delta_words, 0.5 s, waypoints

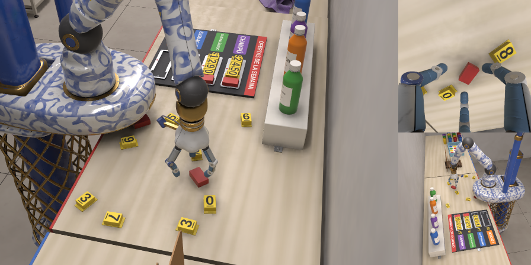R -20 887 824, -1 100 1, 87 0 50, 75, tips 0 -45 147, 39 23 147, -39 22 147. Base. Camera 945, 0 68 73, 100 0 0

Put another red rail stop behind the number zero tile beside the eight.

R right 3 down 26 near 9 tipaway 0 open 1t500500500i500500500m500500500 B500500500
